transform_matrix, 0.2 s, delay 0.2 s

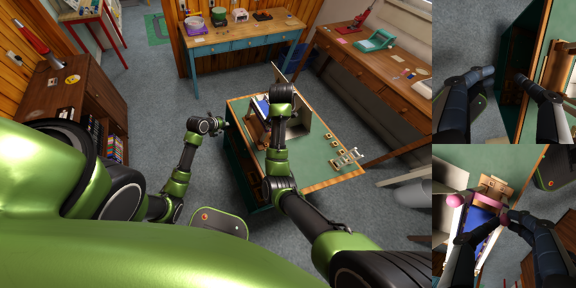R 622 -105 232, -2 1 -100, -91 42 2, 10, tips 0 -14 145, 12 13 146, -12 13 146. L 556 143 141, 37 -3 -93, 61 -75 26, 34, tips 0 26 146, 12 -25 146, -12 -25 146. Base. Camera 97 20 835, 47 15 -87, 30 -96 0
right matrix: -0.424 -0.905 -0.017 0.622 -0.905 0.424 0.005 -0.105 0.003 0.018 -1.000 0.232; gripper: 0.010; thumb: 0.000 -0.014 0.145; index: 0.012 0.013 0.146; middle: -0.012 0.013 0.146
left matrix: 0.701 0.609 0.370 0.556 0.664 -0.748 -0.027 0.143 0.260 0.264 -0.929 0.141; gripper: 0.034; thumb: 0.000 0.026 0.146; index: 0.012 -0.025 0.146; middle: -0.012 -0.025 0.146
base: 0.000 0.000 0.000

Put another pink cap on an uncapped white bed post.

right gripper: 0.022; thumb: 0.000 -0.021 0.145; index: 0.012 0.020 0.146; middle: -0.012 0.020 0.146
left matrix: 0.701 0.609 0.370 0.556 0.664 -0.748 -0.027 0.143 0.261 0.264 -0.929 0.141; gripper: 0.033; index: 0.012 -0.024 0.146
